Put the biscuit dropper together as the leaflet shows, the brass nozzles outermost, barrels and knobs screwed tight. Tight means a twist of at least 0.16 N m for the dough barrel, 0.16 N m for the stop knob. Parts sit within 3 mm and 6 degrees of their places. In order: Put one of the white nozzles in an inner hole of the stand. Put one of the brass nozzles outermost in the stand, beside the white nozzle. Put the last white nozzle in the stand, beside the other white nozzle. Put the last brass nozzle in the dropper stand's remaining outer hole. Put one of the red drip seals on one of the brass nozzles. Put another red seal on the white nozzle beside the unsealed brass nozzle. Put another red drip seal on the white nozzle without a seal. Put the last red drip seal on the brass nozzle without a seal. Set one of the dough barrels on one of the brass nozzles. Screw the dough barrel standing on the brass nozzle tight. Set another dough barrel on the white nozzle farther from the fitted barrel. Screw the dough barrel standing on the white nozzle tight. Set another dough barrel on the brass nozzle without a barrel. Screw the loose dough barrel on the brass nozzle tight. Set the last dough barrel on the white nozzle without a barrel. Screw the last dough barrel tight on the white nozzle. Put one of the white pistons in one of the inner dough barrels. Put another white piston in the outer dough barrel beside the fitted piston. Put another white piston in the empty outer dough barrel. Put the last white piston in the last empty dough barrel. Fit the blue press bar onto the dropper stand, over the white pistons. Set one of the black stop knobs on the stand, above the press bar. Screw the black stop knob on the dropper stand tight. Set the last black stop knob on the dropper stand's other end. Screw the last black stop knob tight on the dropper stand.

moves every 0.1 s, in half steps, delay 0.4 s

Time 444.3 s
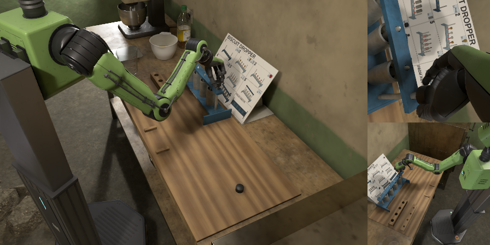C542 R540688526544586474537509592030t515524624i524569626m506570625r490540566e474678463

R514496500537592550500t502519494i499490497m500492497
R512496496541596543500t502515496i499492498m500494498r500500497
R509496494544598535500t502513497i499493499m500494499r500500497
R507498493548600529500t502514497
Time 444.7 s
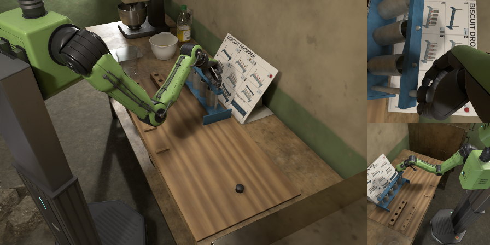C542 R540688526542587474539509592027t515526624i524568625m506568625r490540565e476675465

R504500491551600524500r500500497
R500502488551600521500t502511498i499495499m500495499
R500502488548600521500t501504499i499498499m500498499r500500501
R498504492541594524500t500499500i500501500m500501500
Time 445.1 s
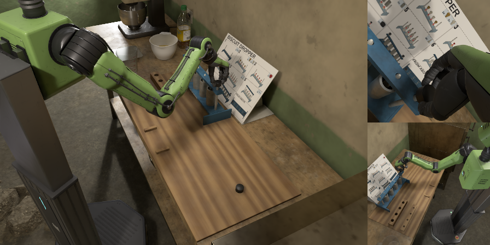C542 R541688526498599490589506546025t514527624i524566625m506567624r490541561e481671466

R498502496525560516500t500498500i500502500m500502500
R498500499507516504500t501497500i500503500m500503501
R500498504485462490500t501496500i500504500m500504501
R502498508465420480500t501496500i499505500m500505501r500500502
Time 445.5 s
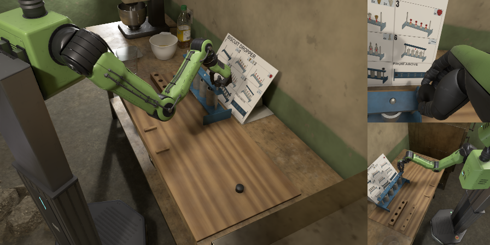C542 R541688526490596528598515486025t514527624i524567626m506567624r490540559e481673463

R501498510455402478500m500504500r500500504
R499498513449400479500m500501500
R497498512450402477500r500500503
R494500510452400474500
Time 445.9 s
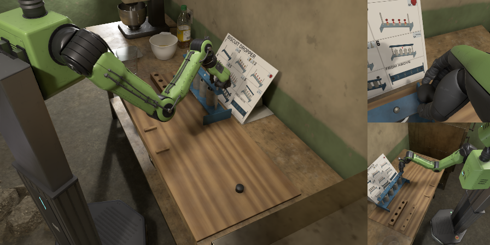C542 R541688526490595531597517480034t514522624i524571626m506572625r490541561e481673463

R488502507454400468500
R488502504458402461500t501504500i500495500m500496500
R487504501461406453500t501505500i500494500m500495500
R488506500464414448500i500494500m500495500
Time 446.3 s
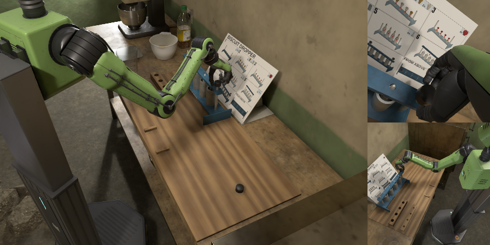C542 R541688526499599489587506548039t514520624i523574626m506574625r490540565e481672467

R491504499478446464500t500504500i500495500m500495500
R496502500491480487500t499500500i500498500m500499500
Rt500507498i499494498m500497498r500500499
Rt501515496i499491497m500494497r500500497
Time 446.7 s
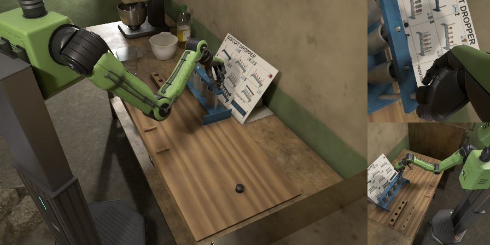C542 R540688526538589473544508589032t515523624i523570626m506571625r490540566e476676465

R500500500502506504500t502523493i499488496m500491496
R504496500513532520500t502529490i498484496m499488496r500500497
R508494503523560538500t502529489i498484495r500500497
R511494502530574543500t503530489i498482495m499486495
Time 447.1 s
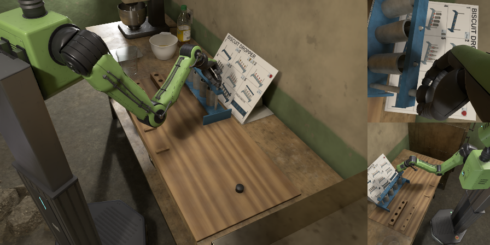C542 R540689526557579476523513597027t515525624i523568626m506567625r490540565e473679461

R510496499533580538500r500500497
R509496497536582533500
R509496494537582528500t505529489i497485495m500488496r500501497
R505498492540582523500t505525491i497487496m500490497
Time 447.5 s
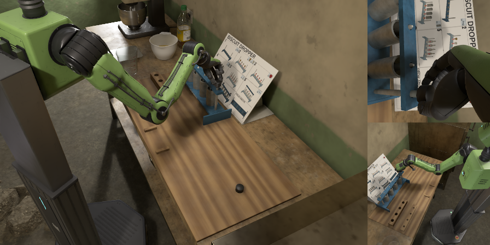C542 R540689526533590473549508587024t515527624i524567625m506566624r490541561e478674466

R503498492542584520500t504518495i498491497m501494499r500501498
R501500491543584518500t505519494i498490497m501493498r500501498
R501502491544582517500t507521493i498489496m500491497
R499502490540584519500t509523493i498488496m499489497r500501499
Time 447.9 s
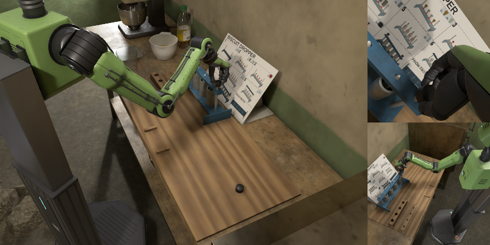C542 R541689526498599490588506546023t513527624i524566625m505566624r490541558e481672466

R499502490534580522500t511524492i498487496m499488497
R499502494519552515500t513526491m499486495
R498500499507520507500t515525491
Rt517525492m499488496
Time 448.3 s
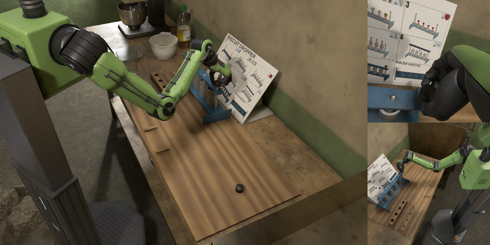C542 R541688526490597522599511497024t509528623i524566625m507567624r490542556e481673463

hold
Rt513519495i497491497m499491497
Rt504507499i499497499m500497499
Rt499500500i500501500m500501500
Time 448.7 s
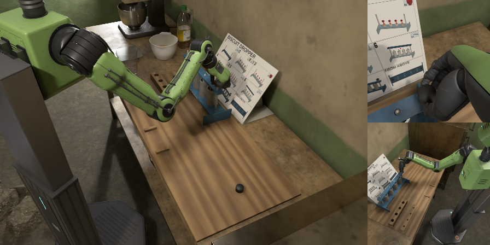C542 R541689525493591541590524463022t507528623i525564625m507567624r490543555e481673462

Rt500498500i500502500m500502500
Rt500497499i500503500m500503500
Rt500496500i500504500m500504500
Rt504493501i499509500m500508501r500498505
Rt506494501i499507500m500505501r500499505
